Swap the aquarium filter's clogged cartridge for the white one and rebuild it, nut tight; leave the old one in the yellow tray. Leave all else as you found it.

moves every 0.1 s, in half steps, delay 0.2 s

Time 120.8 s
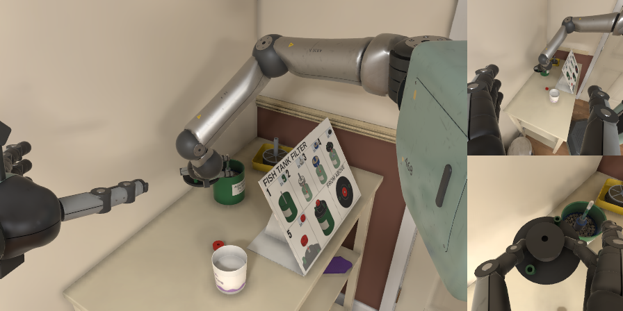C533 R468676505485562577598500519047t500468645i523585642m500532647r477589640e519583481 L447570346520529594597508477126t500576645i523426647m500426647r477426647e504569247

R512478511i500498501e502484503
Re496496498
hold
Ri500498501
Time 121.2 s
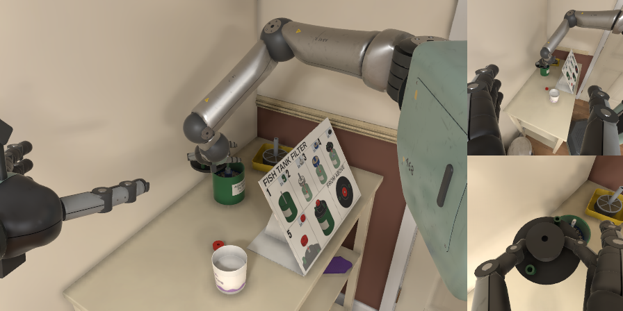C533 R473669510487561578599500517047t500468645i523583643m500532647r477589640e524575486 L447570346520529594597508477126t500576645i523426647m500426647r477426647e504569247

hold
hold
R504496495
hold
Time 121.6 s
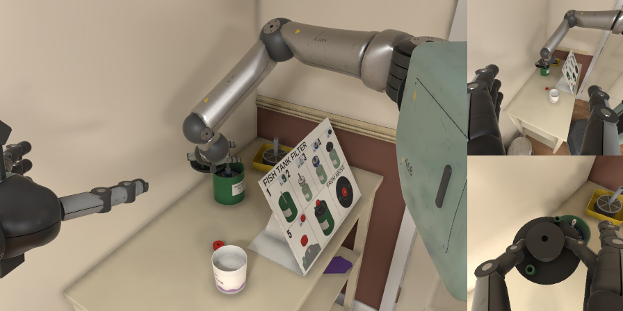C533 R473669510487561578599500517047t500468645i523581644m500532647r477589640e524575486 L447570347520529594597508477126t500576645i523426647m500426647r477426647e503569248

hold
R502496499
hold
R506496501
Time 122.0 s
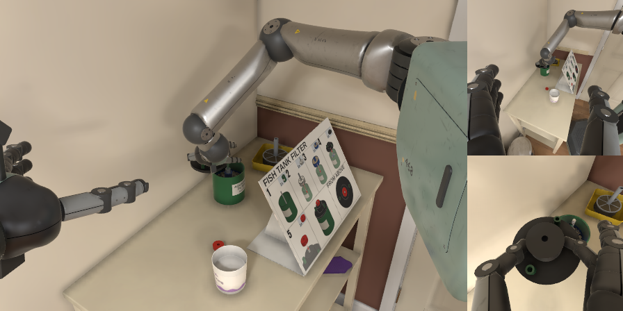C533 R473669510487561578599500517047t500468645i523581644m500532647r477589640e524575486 L447570346520529594597508477126t500576645i523426647m500426647r477426647e504569247

R519496521
R537496543
R547498557
R549498561
R543500551
